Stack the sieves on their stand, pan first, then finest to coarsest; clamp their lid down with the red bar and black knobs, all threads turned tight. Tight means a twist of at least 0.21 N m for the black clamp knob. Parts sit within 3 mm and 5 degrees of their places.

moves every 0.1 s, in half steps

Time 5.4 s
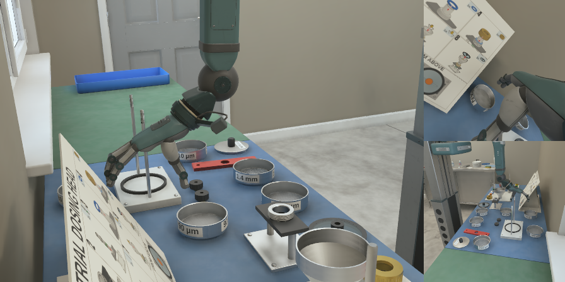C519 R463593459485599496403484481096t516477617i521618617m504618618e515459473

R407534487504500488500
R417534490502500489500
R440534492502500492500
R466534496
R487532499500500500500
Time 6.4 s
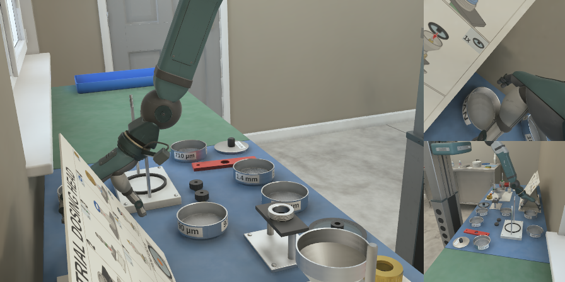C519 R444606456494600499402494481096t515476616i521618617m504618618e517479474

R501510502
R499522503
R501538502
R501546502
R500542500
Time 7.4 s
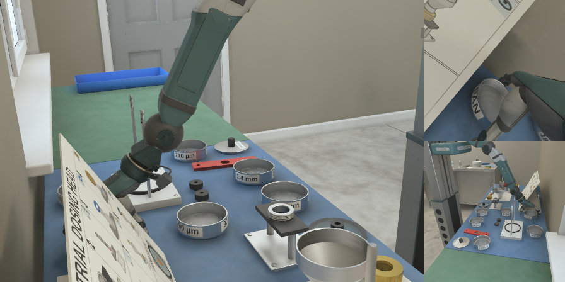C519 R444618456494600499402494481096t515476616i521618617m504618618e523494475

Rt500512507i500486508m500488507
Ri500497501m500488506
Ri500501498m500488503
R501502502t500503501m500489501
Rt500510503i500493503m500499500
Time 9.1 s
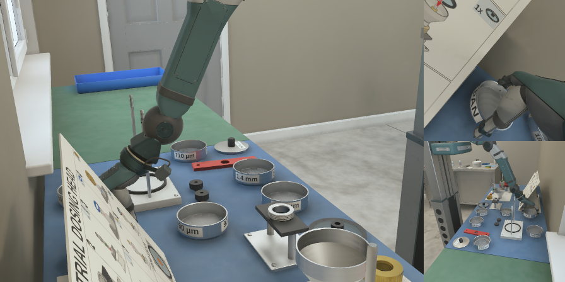C519 R444613458494600499402494482096t515492624i522608622m503607625e519486476

R477426559500512500500
R471428572501514497500
R470428578502514499500
R472432581500514500500
R478440586500516500500
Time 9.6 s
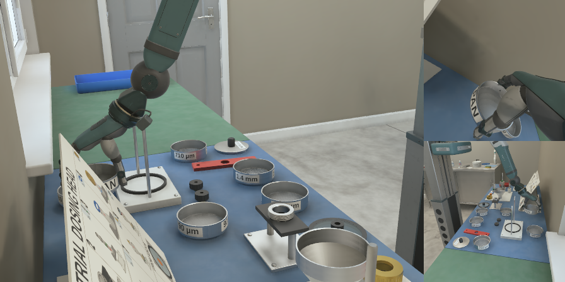C519 R436593476494600499400494494096t515492624i522608622m503607625e514467485

R485450594500516500500
R500462601500516500500
R514476604502518499500
R530492600500518500500
R546510592500516500500
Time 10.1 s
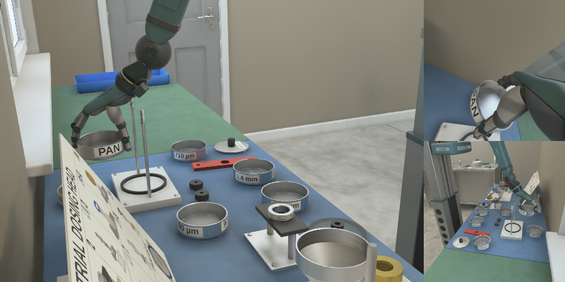C519 R438585502494600500401494510096t515492624i522608622m503607625e513458499

R559536571500514500500
R564560549500510500500t499536502i498475505m502481501
R563568530502506499500
R557568517502504499500
R535560510
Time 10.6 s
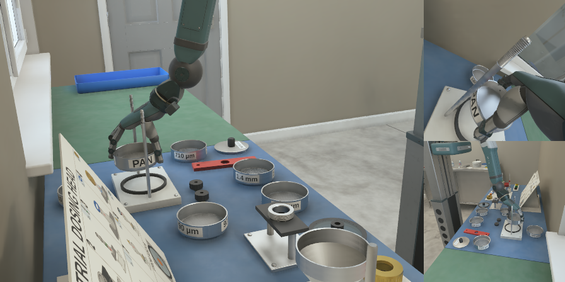C519 R454600514494600501402494519096t514493624i522608622m504607625e515466506

R513550506
R504536502
R501522502
R500510500
hold
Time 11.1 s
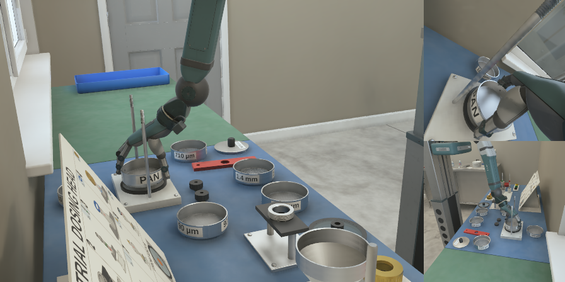C519 R455609515494600501402494519096t514493624i522608622m504607625e516475507

hold
hold
R502500499498502501500
R502504499498504504500t501535502
R501508497498504504500
R499512498
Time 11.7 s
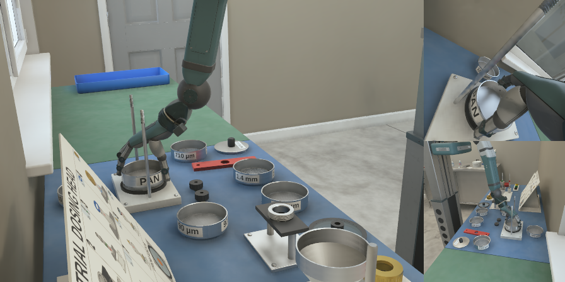C519 R456610515492600500403493521096t514493624i522608622m504607625e517477506

R497512499499502503500
R500510500
hold
R500502500500500500500
R500502500
hold
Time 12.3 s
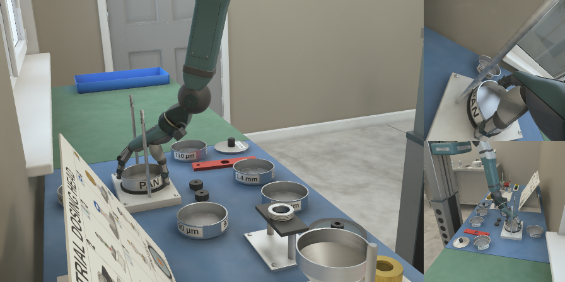C519 R455612514492600499403492522096t514492624i522608622m504607625e517479506

R500502500t501526503i498481504m502485501
Rt500509502i499494502m501495501
Rt500499500i500501499m500501499
Rt500498500i500503498m500503498
Rt500497499i500504497m500505497
Rt501490496i500508495m500507496
Rt501489494i499508495
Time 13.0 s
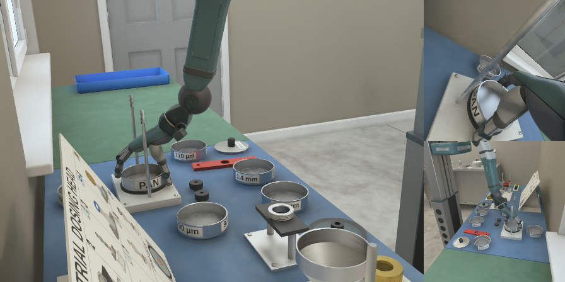C519 R455613514491600499403492522096t514486622i522614618m504613622e517479506

Rt501494497i499503499m501500500
Rt500500499i500496503
Ri500493505
hold
hold
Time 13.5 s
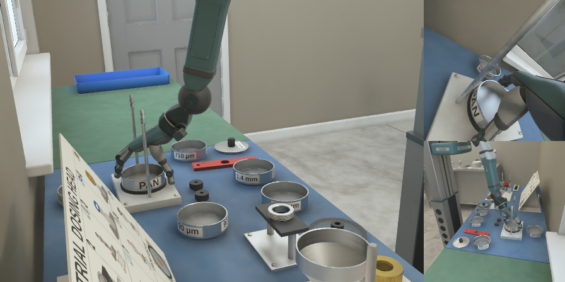C519 R455613514491600500403492522096t515481619i521613620m505613622e517480506

hold
R500488500t498495497i500506496m500505496
R503472501i500507495
R513450506500502500500t500496497
R528436513500504500500t502498499i500501499
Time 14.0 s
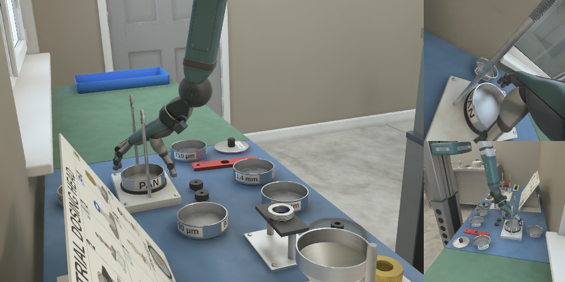C519 R456607515491600500403491523096t514476616i521619616m504617618e516473507

R550436522500506500500
R571442532499510498500
R582446537499512498500
R584446540499512498500
R583446541500514500500
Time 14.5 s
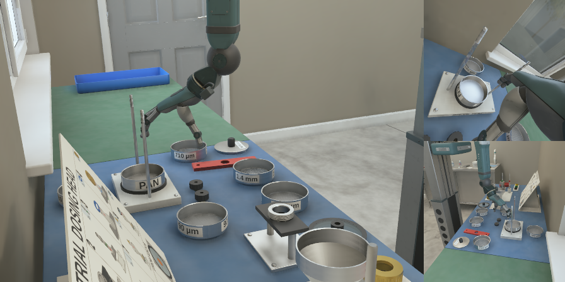C519 R475590523491600500405491531096t516476616i521618616m504618618e516453515

R579446543500516500500
R573442552501516497500
R564440561501518497500
R551438569499520498500
R535436578500520500500
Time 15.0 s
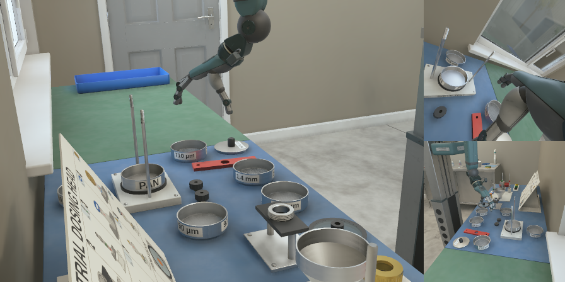C519 R492574537491600502412492546096t516476616i521618616m504618618e524436527

R516436583500520500500
R504440586499518498500
R492442589501516497500
R483442590502514499500
R478444589500512500500
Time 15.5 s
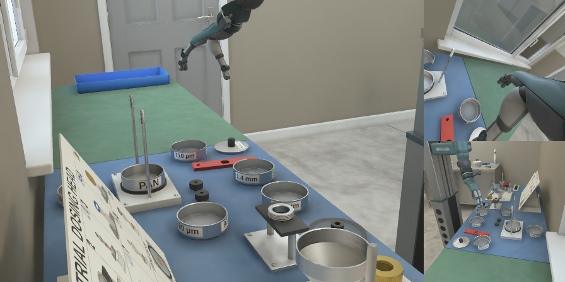C519 R492557560492600503420492560096t516476616i521618616m504618618e535421535

R476446588500512500500
R479450584501510502500
R482456574503508501500
R486466555500506500500
R490480533500504500500
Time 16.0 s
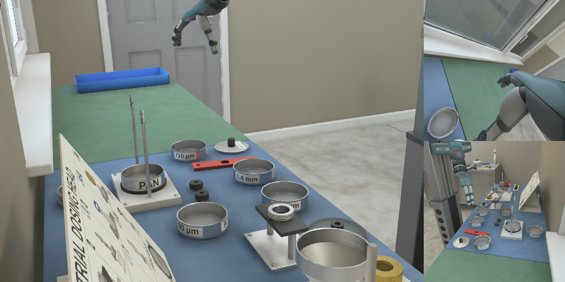C519 R487545580492600503426492567096t516476616i521618616m504618618e542415538

R496490515
hold
hold
hold
B500500501
B500500506
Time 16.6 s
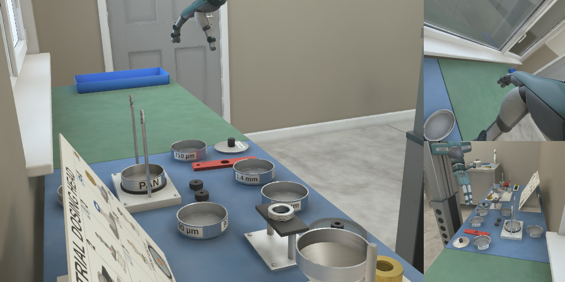C519 R486544582492600504426492567096t516476616i521618616m504618618e542414539

B500500512
B500500519
B500500525
B500500531
B500500537
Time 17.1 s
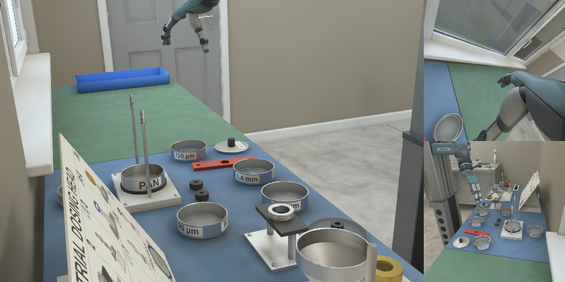C519 R479544572492600503421492561096t516476616i521618616m504618618e539414533

R499500498 B500500543
B500500548
B500500553
B500500557
B501500562
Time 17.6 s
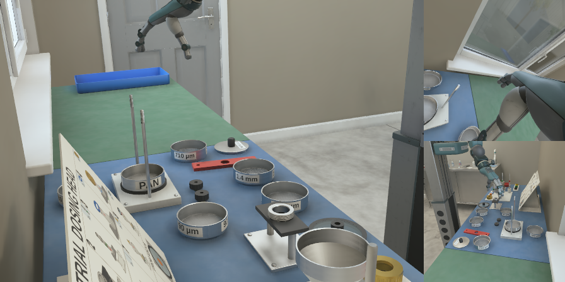C519 R467544545492600502411492546096t516476616i521618616m504618618e533414519

B501500566
R499500498 B500500570
B500500573
R502498499 B500500577
B500500580
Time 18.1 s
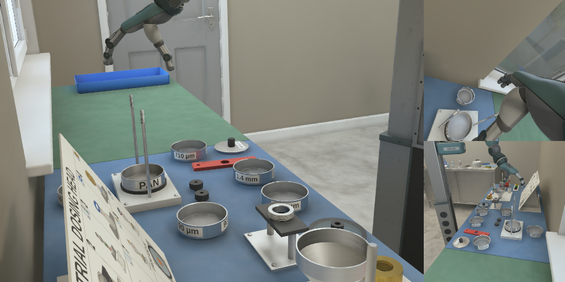C519 R458544504491600499402492520096t516476616i521618616m504618618e529414496

B500500581
B501500582
B500500584
B500500585
B500500586
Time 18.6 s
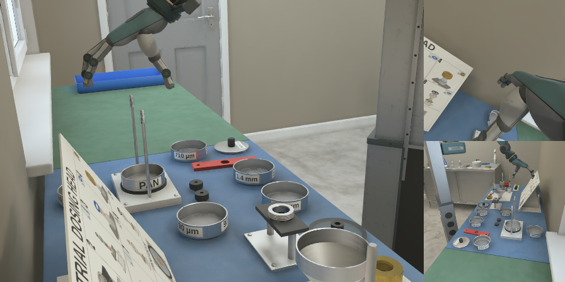C519 R463544456492600497401492489096t516476616i521618616m504618618e532414470

R502500499 B501500585
B500500584
B500500583
B500500581
B501500579
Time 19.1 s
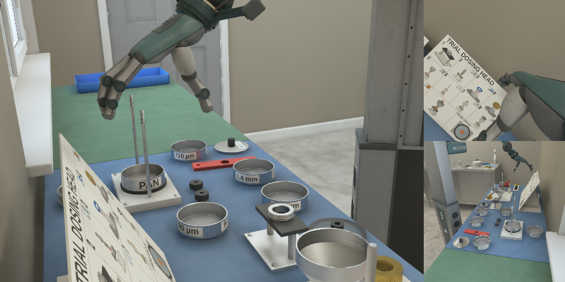C519 R482544411494600494409492458096t516476616i521618616m504618618e544414446

B500500576
B500500573
B500500570
B500500566
R500500500 B500500562
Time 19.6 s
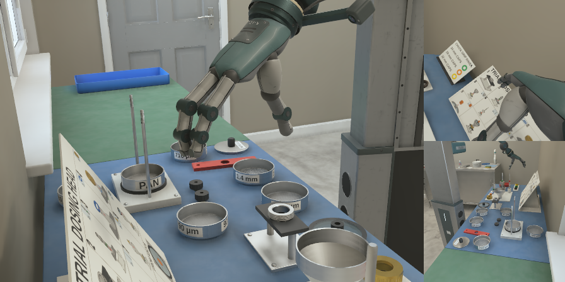C519 R509544378495600493424492435096t516476616i521618616m504618618e559414429

B501500557
B501500552
R500500500 B500500547
B500500542
R498500501 B500500536
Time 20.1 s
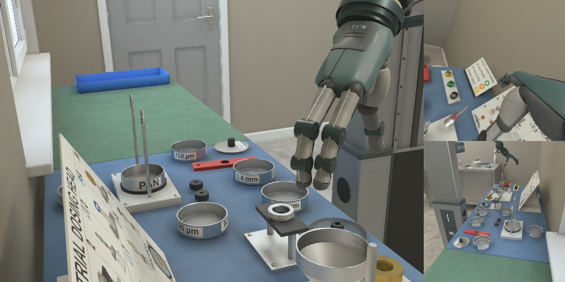C519 R533544360497600492438492422096t516476616i521618616m504618618e572414420

B500500530
B500500523
B500500517
R498498501 B500500511
B500500505
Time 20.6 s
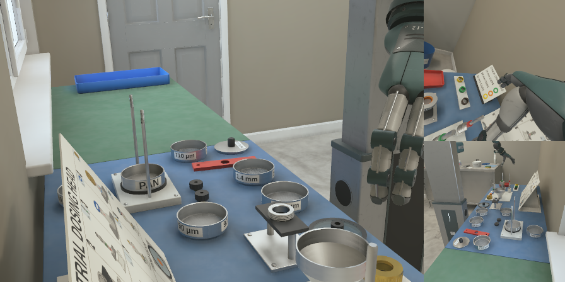C519 R544544354497600492444492417096t516476616i521618616m504618618e578414417

B495500497
B485500486
B472501474
R496498508 B461501462
B451502454
